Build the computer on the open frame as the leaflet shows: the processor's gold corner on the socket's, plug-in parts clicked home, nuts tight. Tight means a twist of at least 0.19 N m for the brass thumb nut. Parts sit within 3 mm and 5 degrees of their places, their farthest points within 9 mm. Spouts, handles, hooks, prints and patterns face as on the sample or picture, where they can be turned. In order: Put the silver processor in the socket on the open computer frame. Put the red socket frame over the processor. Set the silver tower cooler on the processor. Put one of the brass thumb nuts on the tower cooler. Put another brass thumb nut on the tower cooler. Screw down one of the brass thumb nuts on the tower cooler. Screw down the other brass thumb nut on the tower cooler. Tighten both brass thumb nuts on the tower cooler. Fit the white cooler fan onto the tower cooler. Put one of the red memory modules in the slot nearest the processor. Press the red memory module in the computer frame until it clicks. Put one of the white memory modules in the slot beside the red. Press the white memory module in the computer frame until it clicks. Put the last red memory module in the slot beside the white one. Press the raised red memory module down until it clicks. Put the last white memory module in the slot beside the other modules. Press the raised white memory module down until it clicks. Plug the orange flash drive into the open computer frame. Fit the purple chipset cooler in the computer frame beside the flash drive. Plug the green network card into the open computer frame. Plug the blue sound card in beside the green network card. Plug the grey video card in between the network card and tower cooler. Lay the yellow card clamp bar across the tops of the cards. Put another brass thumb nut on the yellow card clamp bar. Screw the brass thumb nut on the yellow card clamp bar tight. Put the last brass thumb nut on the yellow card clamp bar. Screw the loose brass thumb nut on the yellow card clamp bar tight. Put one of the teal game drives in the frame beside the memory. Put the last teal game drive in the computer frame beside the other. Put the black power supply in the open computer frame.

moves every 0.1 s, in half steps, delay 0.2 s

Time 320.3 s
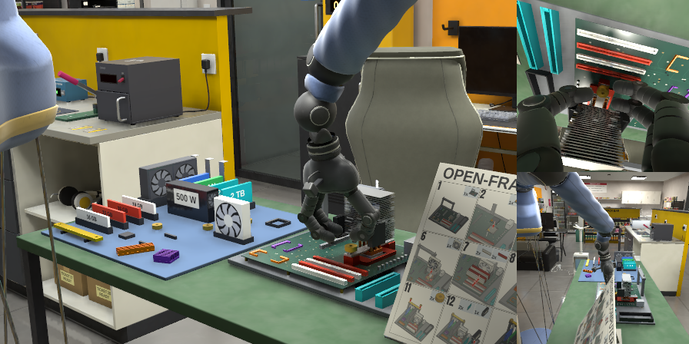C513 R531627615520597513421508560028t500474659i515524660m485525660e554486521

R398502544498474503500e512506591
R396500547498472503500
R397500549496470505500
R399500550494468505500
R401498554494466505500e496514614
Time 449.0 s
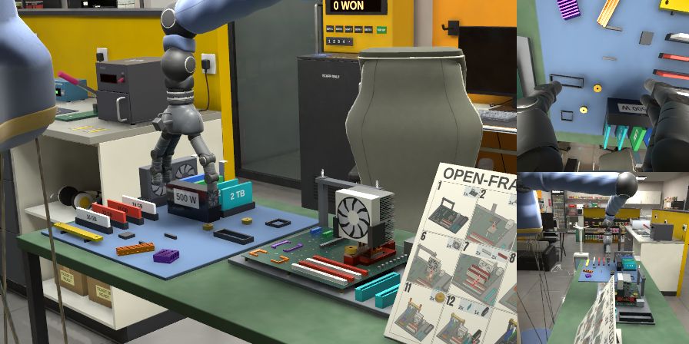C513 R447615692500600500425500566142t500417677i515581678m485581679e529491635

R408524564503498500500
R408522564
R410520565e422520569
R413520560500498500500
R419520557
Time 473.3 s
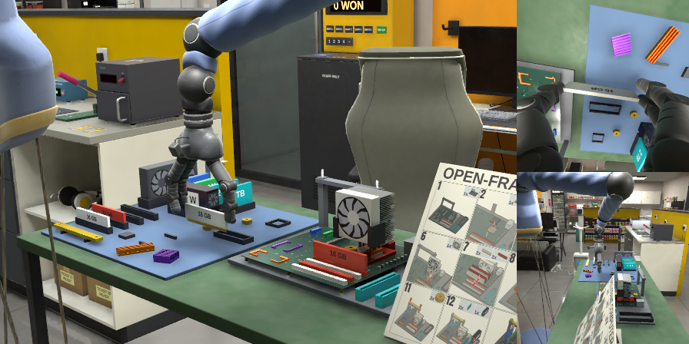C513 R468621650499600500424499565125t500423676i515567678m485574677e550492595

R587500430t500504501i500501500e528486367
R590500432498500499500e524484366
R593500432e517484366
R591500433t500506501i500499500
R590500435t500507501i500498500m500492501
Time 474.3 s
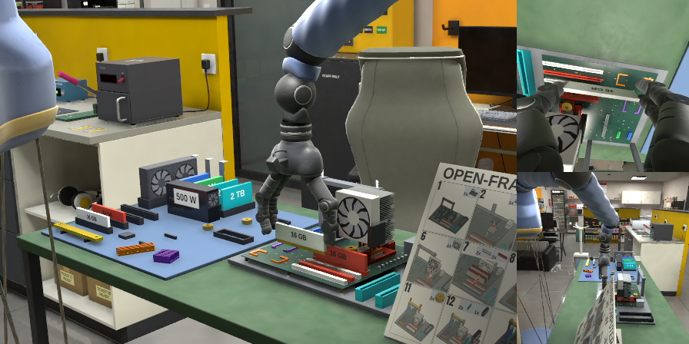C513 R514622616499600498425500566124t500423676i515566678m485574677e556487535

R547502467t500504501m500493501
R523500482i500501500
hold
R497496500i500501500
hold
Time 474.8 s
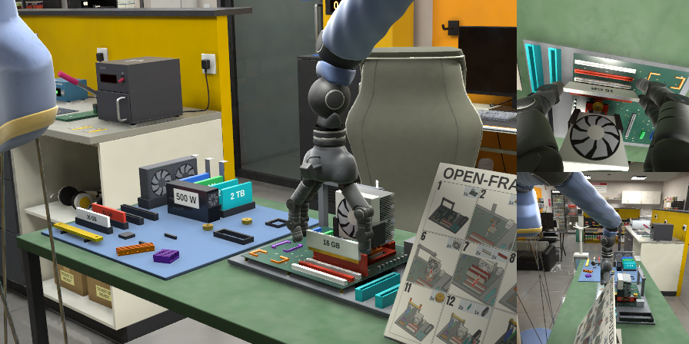C513 R527623607499600498425500566125t500423676i515567678m485574677e554485519

hold
hold
R494504501495500494500t500505501
R493512502489500487500
R492512504490500490500m500492501
R496508502t500506501i500499500
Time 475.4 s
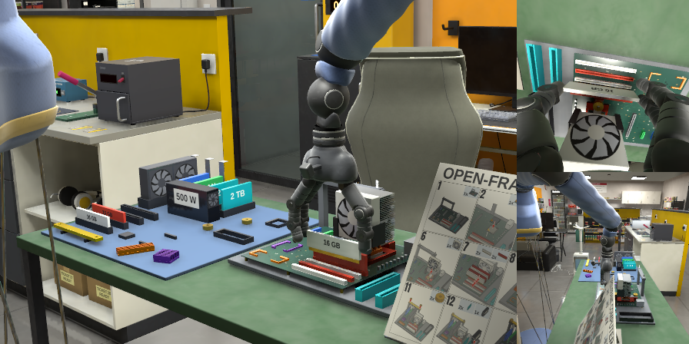C513 R527623607501600497425502566125t500423676i515567678m485574677e554485521

R497506498498500499500
R498506496e502494507
R498504499t500505501e501498506
R499502504e502500501
R496504502i500501500e500502507
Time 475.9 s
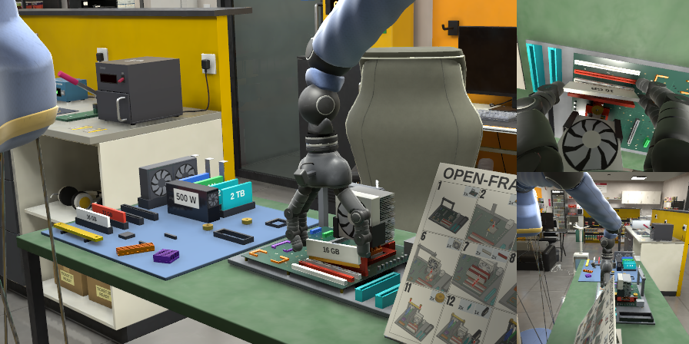C513 R527627608505600492425509566124t500423676i515566678m485574677e556486529

R495502504498500499500t500504501m500493501
R494502501
R496500499498500496500
R497500498t500505501
Rt500506501i500499500m500492502
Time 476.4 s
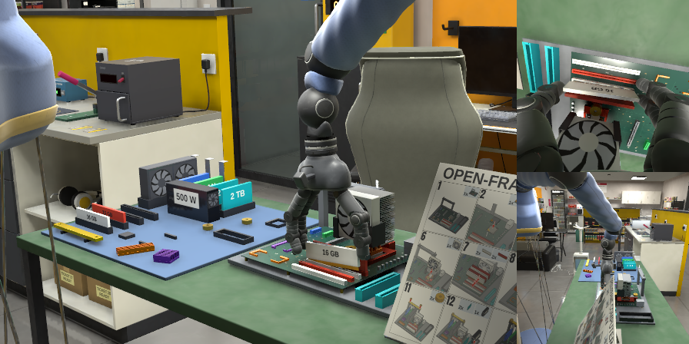C513 R526628609506599491426510566125t500423676i515567678m485574677e556486532

Rm500491502
hold
Rt500504501m500493501
Rt500501500m500497500
Rt500499500i500501500m500501500
Rt500498500i500503500m500502500
Rt500496500i500504500m500503500
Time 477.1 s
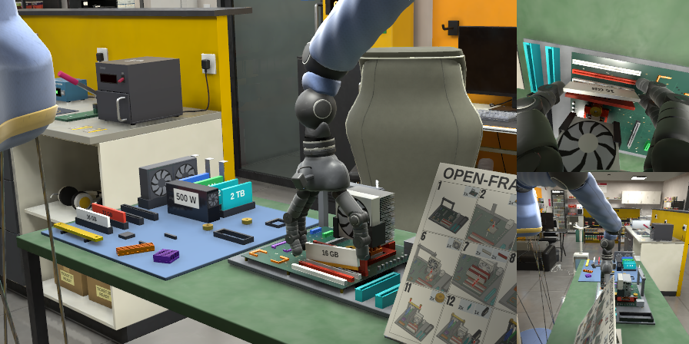C513 R526628609507599491426511566125t500423676i515566678m485575676e556487532

Rt500495500i500505500m500504500
Rt500495500i500511500m500505501
Rt500498501i500510500m500503501
hold
Rm500499501
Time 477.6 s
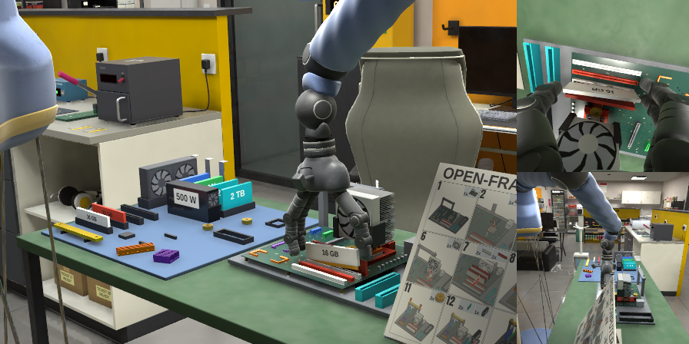C513 R526629609507599491426511566139t500417676i515576679m485581677e556487532

Rt500501500
R496492499
R496486499
R497480500
R496474499
R494468501
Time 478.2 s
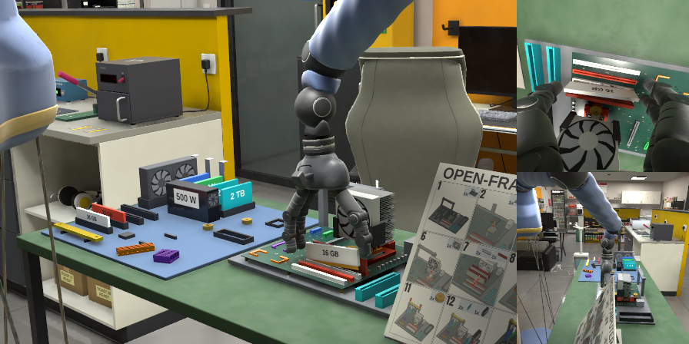C513 R526627609507599491426511566140t500418677i515580679m485581678e556486532

R494466501
R497476500
hold
hold
Rt500504500i500497500m500496500
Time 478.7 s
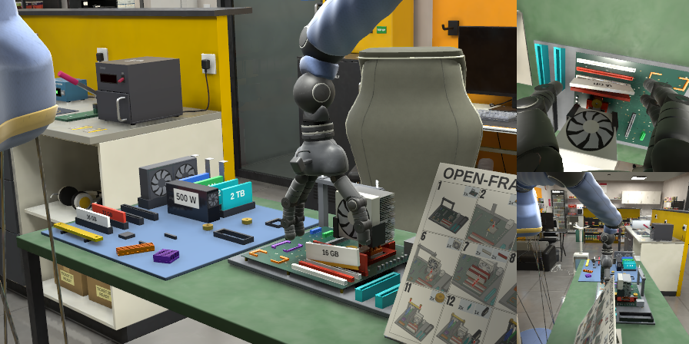C513 R526621609507599491426511566140t500418677i515580679m485581678e556485529

Rt500512500i500489500m500488500
Rm500488500
Rt500508500i500490500m500488500
Rt500505500i500496500m500495500
Rt500504500i500496500m500495500
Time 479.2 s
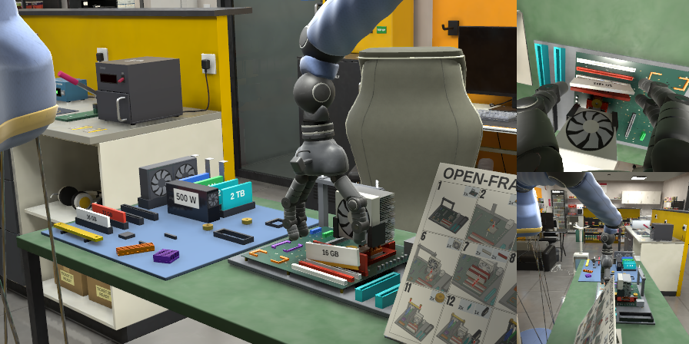C513 R526621609507599491426511566118t500429677i515570679m485570678e556485530

Rt500505500i500496500
Rt500501500
Rt500502500
Ri500498500m500496500
Rt500513500i500489500m500488500
Rt500503500i500498500m500497500
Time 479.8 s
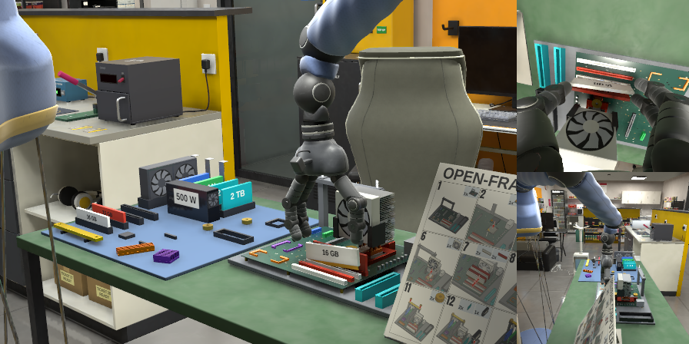C513 R526621609507599491426511566106t500435677i515564679m485564678e556485530

Rt500498500i500502500m500504500
hold
hold
hold
R498502499
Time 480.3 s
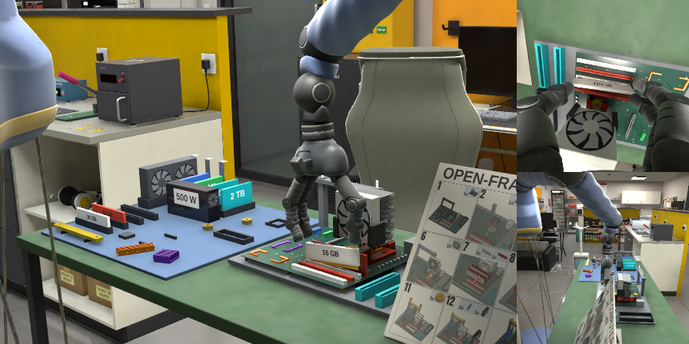C513 R526621609507599491426511566103t500436677i515562679m485563678e556485530

R498506499
R498508499
R498508499
R497508498502500501500
R498508496505500504500
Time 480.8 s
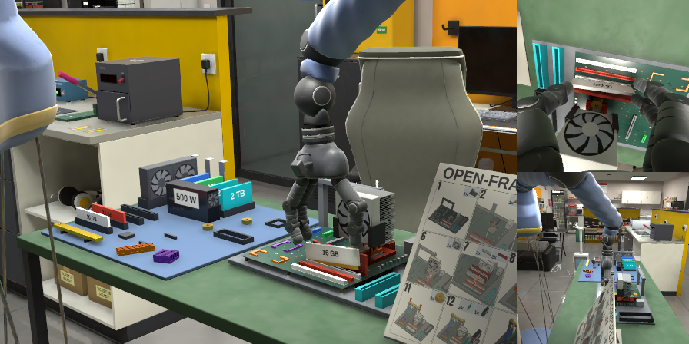C513 R526623609507599491426511566104t500436677i515562679m485563678e556486530

R500510493506500505500
R502512491507500508500
R502514491508500509500
R502516491508500509500t500499500
R500518493
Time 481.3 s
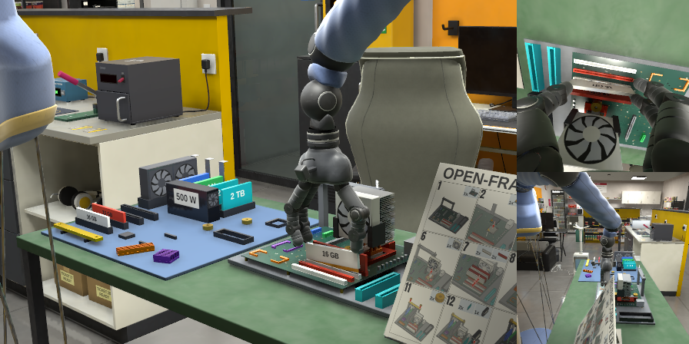C513 R526624608502600496425504566104t500436677i515562679m485563678e555485525

R498520496t500499500m500501501
R497524498
R497526498
R498526496t500501500m500503502
hold
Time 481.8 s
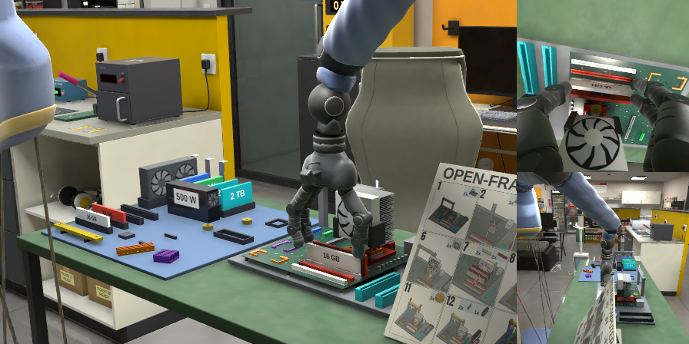C513 R527626608498600501425498566105t500434676i515562679m485561677e554485519

R498518496t500502501m500504503
R498512496t500502501
R497506498t500502501
R497504498m500504502
R494504498
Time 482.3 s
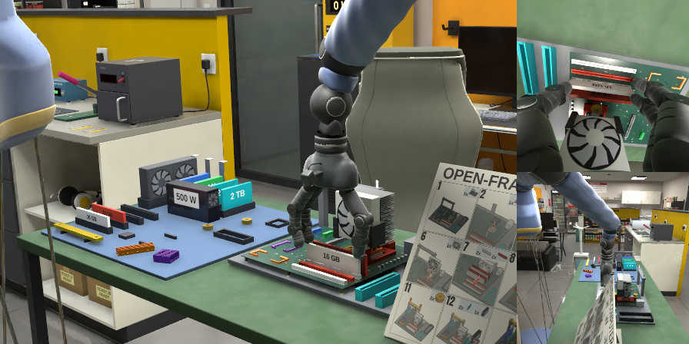C513 R527626608498600501425497566104t500435676i515562679m485562678e553485518

Rm500504501
Rm500505500
hold
R494504498497500498500
R496500499m500506500
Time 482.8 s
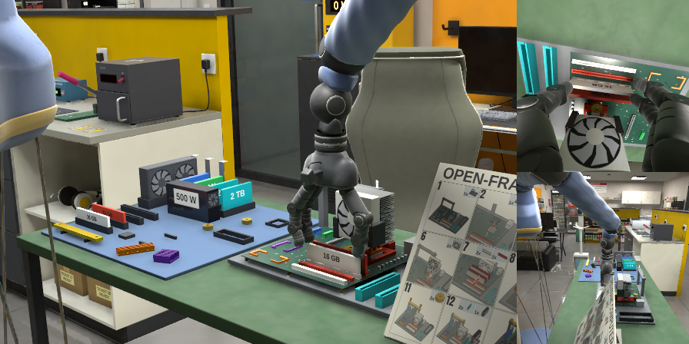C513 R527625608498600501425498566103t500436677i515562679m485562679e553485518

R493490500
R484476508m500501499
R471466519m500497499
R446474542t500499500
R422488562t500494500i500506500m500503500
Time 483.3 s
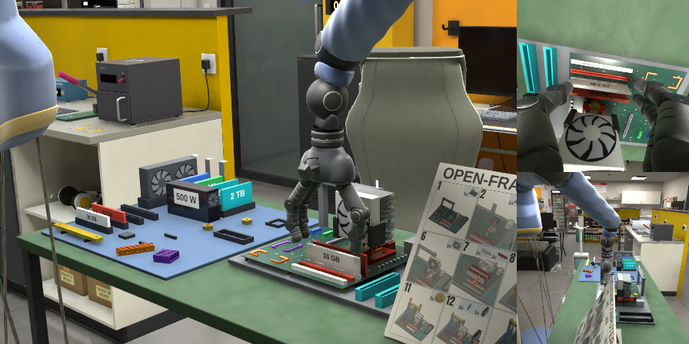C513 R524622610498600500425499566105t500436677i515562679m485565678e554485520

R409498572t500486500i500514500m500513500e516512613
R409502572t500483500i500518500m500517500e511508620
R408500574i500513499e505508625
R409500570t500493499
R409500570501498498500
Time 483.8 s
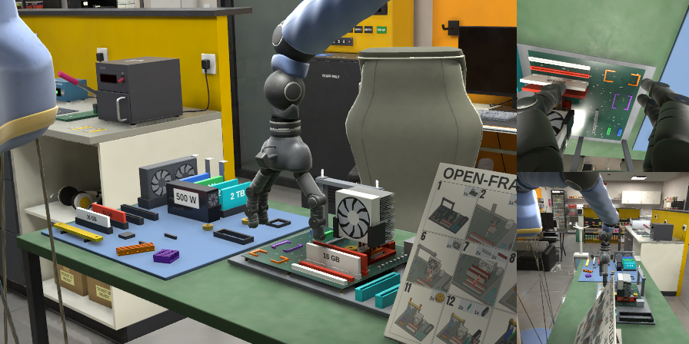C513 R503621628499600499425500566138t500419677i515579679m485580679e557487549

R408500571t500499500
R407500573e482518623
R407500573e476510624
R409500572e470512619
R409500572e462518616
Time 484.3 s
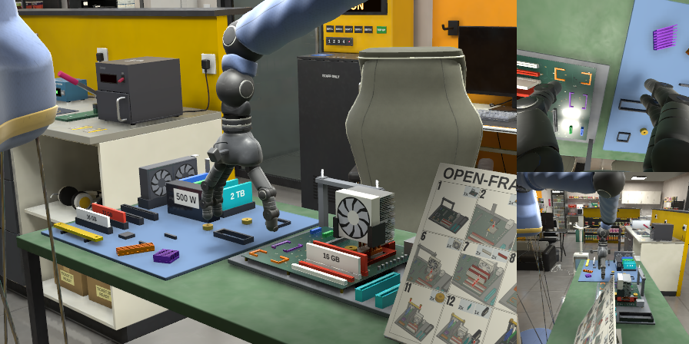C513 R479622647500600499425500566142t500417677i515581678m485581678e553491584

R411500571e458516611
R408500571502498501500e452514609
R408502571e447516605
R408500571e441514603
R409500572
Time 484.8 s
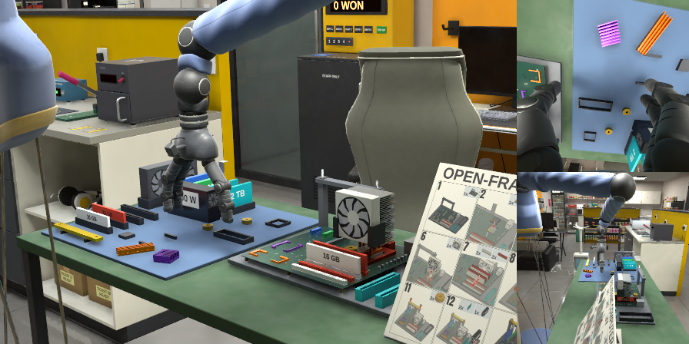C513 R458623665500600500424500565142t500417677i515581678m485581678e543494610

R408500574503498500500
R409502572
R411502571e427512585
R411502571e425510581
R409502572e420514578
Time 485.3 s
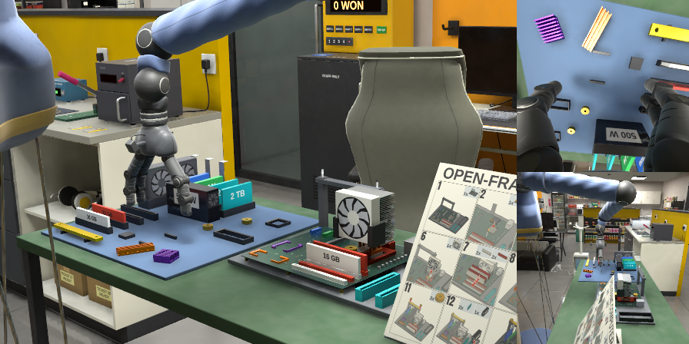C513 R435624685500600500424500565142t500417677i515581678m485581678e525499638

R408502571e418512574
R411502571e415490574
R415502569503498500500e410472575
R423502560e422484559
R437502548e442502539
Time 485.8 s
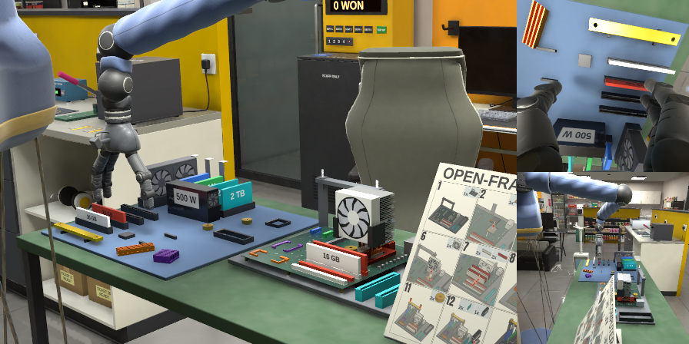C513 R410625706500600500423500564142t500417677i515581678m485581678e498497664

R455502534e459508525
R475500517e479508512
R491498506
hold
hold
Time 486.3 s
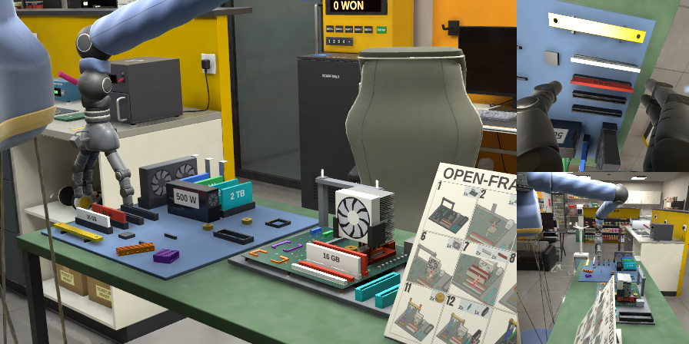C513 R400626714500600501423500564142t500417677i515581678m485581678e488498670

R497518498
R496534499
R497536498
R498526499
R498516499
